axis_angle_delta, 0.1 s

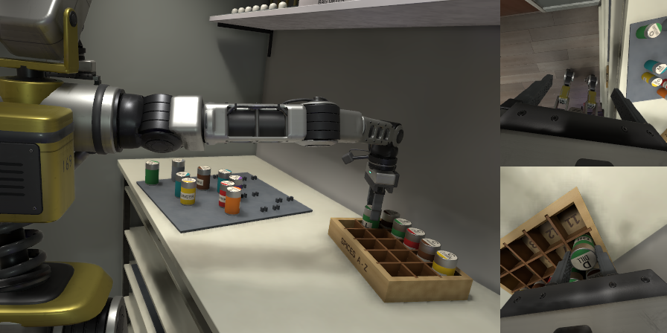R 193 -757 86, -1 0 -100, 98 -22 -1, 42. L 402 37 272, 0 0 -100, 0 -100 0, 110. Base. Camera -685 -275 444, 95 -16 -27, -14 -99 10

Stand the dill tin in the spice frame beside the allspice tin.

right position: 0.0 0.0 -1.1; gripper: 3.6
left position: 0.0 0.0 0.0
base: 0.0 0.0 0.0
